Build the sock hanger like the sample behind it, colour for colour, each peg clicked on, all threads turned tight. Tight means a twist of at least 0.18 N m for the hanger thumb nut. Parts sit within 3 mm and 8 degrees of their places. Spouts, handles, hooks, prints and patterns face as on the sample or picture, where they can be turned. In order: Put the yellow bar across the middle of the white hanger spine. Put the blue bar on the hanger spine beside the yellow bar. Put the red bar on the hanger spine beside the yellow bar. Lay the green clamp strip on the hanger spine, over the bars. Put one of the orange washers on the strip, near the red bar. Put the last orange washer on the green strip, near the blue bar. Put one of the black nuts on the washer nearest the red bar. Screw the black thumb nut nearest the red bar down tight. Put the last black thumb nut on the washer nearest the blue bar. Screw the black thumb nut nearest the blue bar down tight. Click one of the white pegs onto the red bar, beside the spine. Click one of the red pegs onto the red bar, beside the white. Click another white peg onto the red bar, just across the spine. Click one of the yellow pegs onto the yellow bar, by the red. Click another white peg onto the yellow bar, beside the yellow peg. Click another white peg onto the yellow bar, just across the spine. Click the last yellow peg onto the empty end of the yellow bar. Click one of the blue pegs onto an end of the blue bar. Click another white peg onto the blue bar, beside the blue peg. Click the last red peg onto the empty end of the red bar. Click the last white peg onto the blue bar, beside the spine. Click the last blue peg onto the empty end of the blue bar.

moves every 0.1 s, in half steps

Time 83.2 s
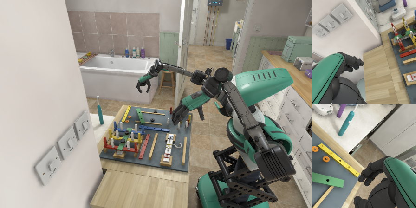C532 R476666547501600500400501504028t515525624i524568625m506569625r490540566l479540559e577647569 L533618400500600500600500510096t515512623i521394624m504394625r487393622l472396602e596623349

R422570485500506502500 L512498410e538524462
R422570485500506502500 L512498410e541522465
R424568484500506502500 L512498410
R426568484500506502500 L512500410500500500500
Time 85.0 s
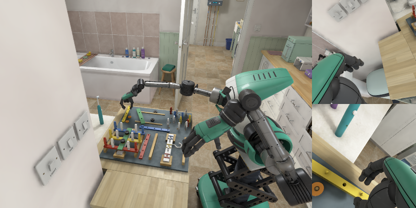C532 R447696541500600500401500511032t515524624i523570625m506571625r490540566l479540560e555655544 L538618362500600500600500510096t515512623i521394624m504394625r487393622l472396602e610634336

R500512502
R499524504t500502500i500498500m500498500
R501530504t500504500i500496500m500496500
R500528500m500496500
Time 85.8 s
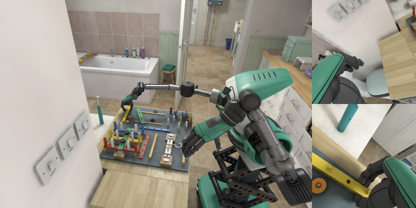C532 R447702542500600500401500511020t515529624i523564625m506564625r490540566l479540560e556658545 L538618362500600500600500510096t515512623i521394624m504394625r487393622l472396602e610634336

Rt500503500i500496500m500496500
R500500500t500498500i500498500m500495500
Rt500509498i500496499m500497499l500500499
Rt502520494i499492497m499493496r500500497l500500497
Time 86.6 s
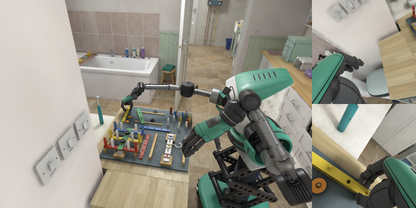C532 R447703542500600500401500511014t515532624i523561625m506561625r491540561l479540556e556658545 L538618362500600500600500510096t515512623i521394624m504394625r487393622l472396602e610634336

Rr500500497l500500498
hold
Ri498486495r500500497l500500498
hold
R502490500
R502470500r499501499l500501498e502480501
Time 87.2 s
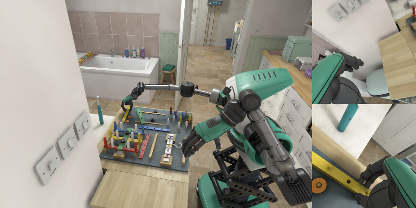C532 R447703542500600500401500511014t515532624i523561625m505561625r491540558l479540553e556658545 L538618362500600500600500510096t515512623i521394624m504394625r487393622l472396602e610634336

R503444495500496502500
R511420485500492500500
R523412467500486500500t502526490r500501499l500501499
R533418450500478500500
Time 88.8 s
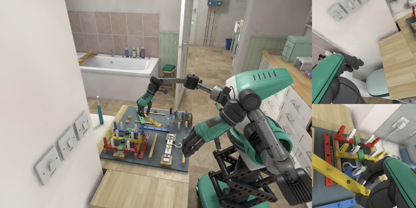C532 R484674487499600501427500432014t515532624i523561625m505561625r490543556l478542551e563648555 L538618362500600500600500510096t515512623i521394624m504394625r487393622l472396602e610634336

R560502413500460500500
R558502411500460498500
R557506414500462498500e480498470
R557510415500462498500
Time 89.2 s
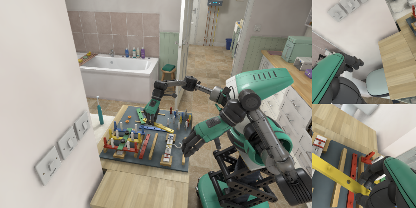C532 R498674466499600501453501412014t515532624i523561625m505561625r490543556l478542551e559649550 L538618362500600500600500510096t515512623i521394624m504394625r487393622l472396602e610634336

R554520420500464498500
R550532428498468500500
R541548440498474500500
R530560455500480500500
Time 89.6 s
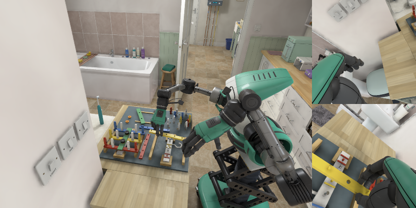C532 R509681450499600501475500403014t515532624i523561625m505561625r490543556l478542551e555652544 L538618362500600500600500510096t515512623i521394624m504394625r487393622l472396602e610634336

R520560472500486498500
R509550485e498516499
R503532495500498500500
R502512500
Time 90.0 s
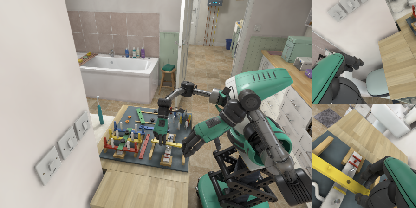C532 R511692446500600501481501402014t515532624i523561625m505561625r490543556l478542551e554656542 L538618362500600500600500510096t515512623i521394624m504394625r487393622l472396602e609634337

hold
hold
hold
R500500502498500499500
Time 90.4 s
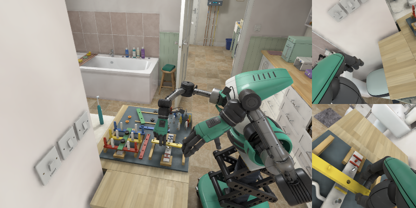C532 R511692446500600501481501402014t515532624i523561625m505561625r490543556l478542551e554656543 L538618362500600500600500510096t515512623i521394624m504394625r487393622l472396602e610634337

R500502502497498495500
R500504502498498492500
R500506502
R500508502
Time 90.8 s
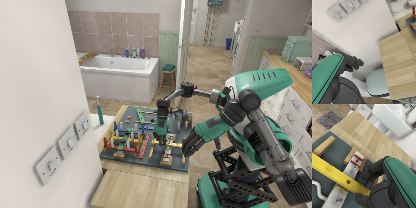C532 R512694447503600499482500402014t515532624i523561625m505561625r490543556l478542551e554658542 L538618362500600500600500510096t515512623i521394624m504394625r487393622l472396602e610634337

R500508500
R500508500
R500510500
R500510500
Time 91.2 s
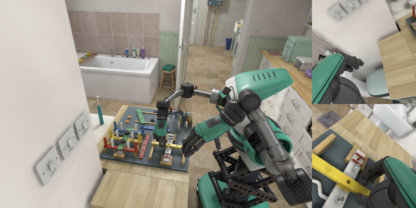C532 R512696447503600500482500402014t515532624i523561625m505561625r490543556l478542551e554659543 L538618362500600500600500510096t515512623i521394624m504394625r487393622l472396602e610634337

R502508500
R502506500
hold
Ri498485495m500488495
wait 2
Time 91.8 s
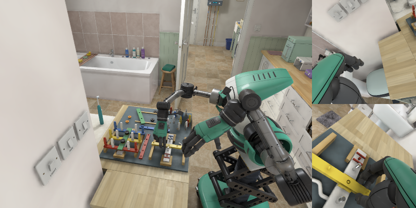C532 R512697447503600499482500402014t515532624i524561625m506561625r490543556l478542551e554659543 L538618362500600500600500510096t515512623i521394624m504394625r487393622l472396602e610634337

Rt501514496i498493498m500494498
Rt500501500i499500500m499500500
R500502502t500499500i500501500m500501500
Rt500499500i501502500m500502500
Rt500499500i500502500m500502500
Rt500498500i500503500m500503500
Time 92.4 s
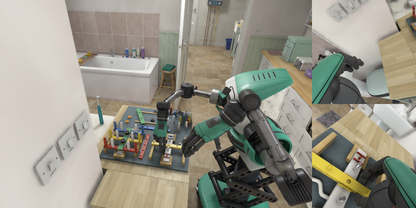C532 R512697447503600500482500402020t515529624i524564626m505564625r490543556l478542551e554659543 L538618362500600500600500510096t515512623i521394624m504394625r487393622l472396602e610634337

Rt500494500i500506500m500506500r500498504l500498503
Rl500499503
Rr500498507l501498506
Rm501501500l500499504
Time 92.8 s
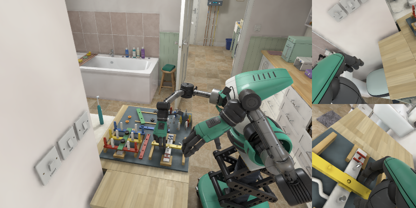C532 R512697447503600500482500402030t515524624i524569626m506569625r490541560l478540554e554659543 L538618362500600500600500510096t515512623i521394624m504394625r487393622l472396602e610634337

R500488502i500501500m501501500r500499504l500500503
R499468504r500500502l500500502
R491452521r500500502
R478446545r500500502
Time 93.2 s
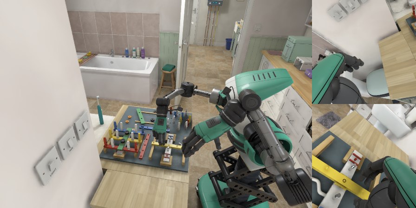C532 R510690450503600499482500402032t515524624i524570626m507570625r490540565l478540558e555657543 L538618362500600500600500510096t515512623i521394624m504394625r487393622l472396602e610634337

R466452570499500502500l501500501e515484527
R460470586e521490536
R458484595500502502500
R456496596502502501500l500499501
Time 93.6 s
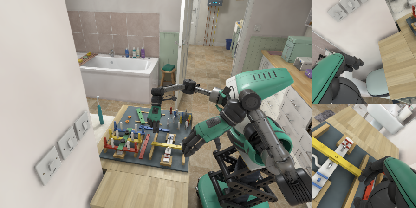C532 R501684468502600499481499402032t515523624i524570626m507570625r490540566l479540559e559656550 L538618362500600500600500510096t515512623i521394624m504394625r487393622l472396602e610634336

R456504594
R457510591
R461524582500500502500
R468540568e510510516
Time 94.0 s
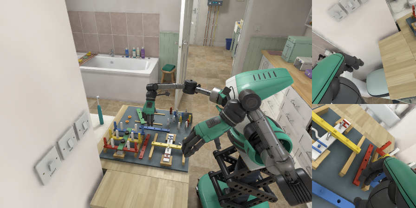C532 R492688487501600499482499402032t515523624i524570626m507570625r490540566l479539560e562658555 L538618362500600500600500510096t515512623i521394624m504394625r487393622l472396602e610634336

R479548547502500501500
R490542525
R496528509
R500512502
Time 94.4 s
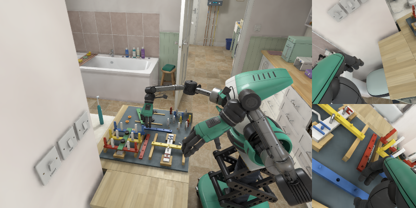C532 R490696492500600500482500402032t515523624i524570626m507570625r490540566l479539560e563661557 L538618362500600500600500510096t515512623i521394624m504394625r487393622l472396602e610634336

hold
hold
hold
R513494495
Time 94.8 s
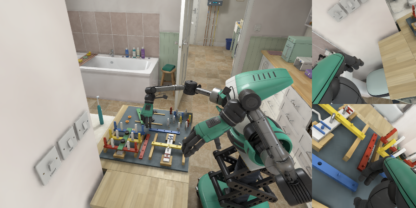C532 R490696492500600500482500402032t515523624i524570626m507570625r490540566l479539560e563661557 L538618362500600500600500510096t515512623i521394624m504394625r487393622l472396602e610634336

R528490489
R545490482
R555496480500502500500
R548504484
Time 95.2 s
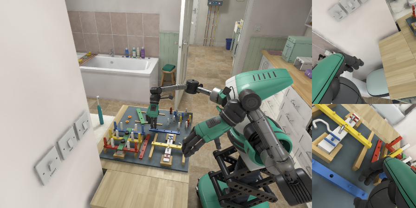C532 R500695488500600500481500402032t515523624i524570626m507570625r490540566l479539560e567661561 L538618362500600500600500510096t515512623i521394624m504394625r487393622l472396602e610634336

R532508488
R515506494
hold
R500500500
hold
R502502500
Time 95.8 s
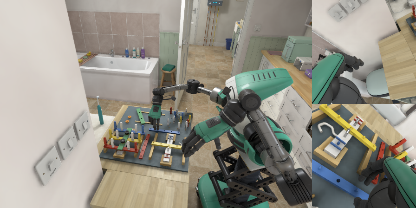C532 R503696487500600500481500402032t515523624i524570626m507570625r490540566l479539560e568662563 L538618362500600500600500510096t515512623i521394624m504394625r487393622l472396602e610634336

R512512497500498500500
R519522493t500502500i500496500m500498500
R513530495t500505500i500494500m500495500
R506530499i500494500e505504505
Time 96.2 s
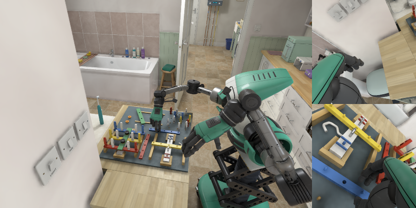C532 R505700486500600500482500402027t515525624i524567626m507568625r490540566l479539560e570663564 L538618362500600500600500510096t515512623i521394624m504394625r487393622l472396602e610634336

R502522500t500504500i500494500m500495500e502500501
Rt500504500i500494500m500495500
Ri500494500m500495500
Rt500501500i500493499m500495500
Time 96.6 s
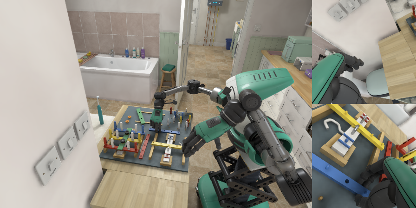C532 R506702485500600500482500402018t515529625i524562626m507562625r490540566l479539560e570663564 L538618362500600500600500510096t515512623i521394624m504394625r487393622l472396602e610634336

Rt501504499i499495498m500498499
Rt502516495i498491497m499494497r500500498l500501498
Rt503526490i497488495m499491495r500500497l501500497
Rt503529489i497486495m499489495l501500497
R500500502i498485494m499488494r500500497l501501497
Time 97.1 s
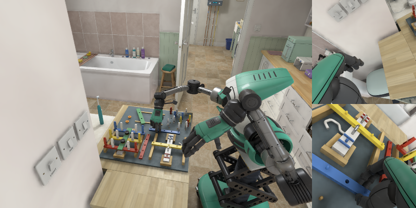C532 R506703486500600500482500402014t515531624i523560626m506561625r490540563l479539557e570663564 L538618362500600500600500510096t515512623i521394624m504394625r487393622l472396602e610634336

R500480500r500500497l501500498
R502458493r500500497l500500498
R516444465m500488495r500500497l500500498
R530444439
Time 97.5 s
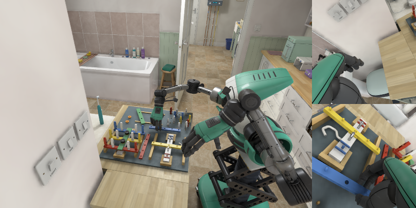C532 R507696483500600500481500402014t514531624i525560625m506560625r491540560l479540554e569661563 L538618362500600500600500510096t515512623i521394624m504394625r487393622l472396602e610634336

R538460420r500501497l500501498e478480477
R537482418e477484475
R529502437
R519512460t504527489r499501499l500501499
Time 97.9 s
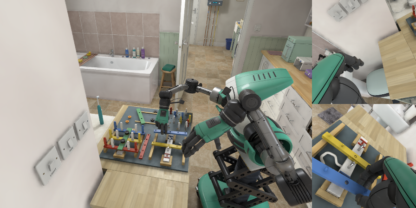C532 R514691467500600501481501402014t514531624i525559625m506561625r491541557l479541552e564658558 L538618362500600500600500510096t515512623i521394624m504394625r487393622l472396602e610634336

R508510482
hold
Rt505527489r500501499l500501499
hold
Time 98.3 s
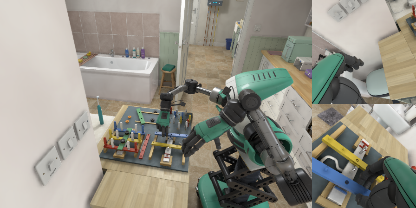C532 R515692465500600500481500402014t514531624i525560625m506561625r490541557l478542551e563659557 L538618362500600500600500510096t515512623i521394624m504394625r487393622l472396602e610634336

R500500502498500500500
R499502502496506501500
R496506501496512501500
R496504501
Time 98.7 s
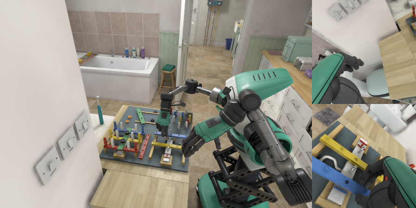C532 R515693465500600499479499402014t515531624i525560625m506561625r490542556l478542551e564659558 L538618362500600500600500510096t515512623i521394624m504394625r487393622l472396602e610634336

hold
hold
hold
R500500500
R500502500
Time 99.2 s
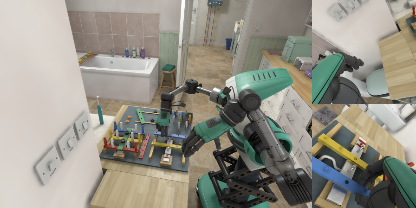C532 R514693465500600498476498403014t515531624i525560625m506561625r490542556l478542551e564659558 L538618362500600500600500510096t515512623i521394624m504394625r487393622l472396602e610634336

R500506500
R500508500
R500508500
R502508500
